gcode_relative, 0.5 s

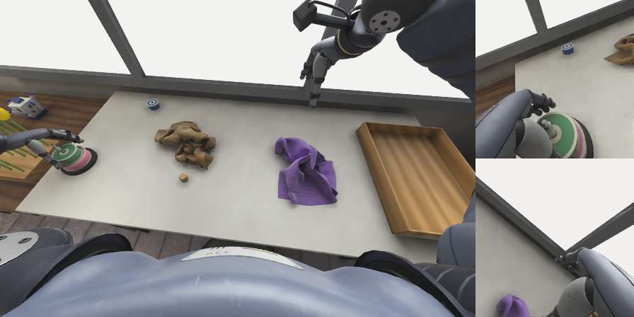R 502 -159 282, 0 0 -100, 100 0 0, 96, tips 15 -12 123, 21 106 124, 4 106 125, -13 107 122, -28 104 102. L 406 630 62, -1 -34 -94, -100 7 -1, 96, tips 15 12 123, 21 -100 126, 4 -100 126, -12 -100 121, -28 -100 105. Base. Head 3 58. Camera 119 4 534, 53 3 -85, 6 -100 0

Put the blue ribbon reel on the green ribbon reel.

T2 G91 G1 X0.0 Y0.0 Z0.0 A0.0 B0.0 C0.0 S91.6
T2 M100 (thumb) 0.0 -3.3 0.8
T2 M100 (little) -0.1 1.1 1.0
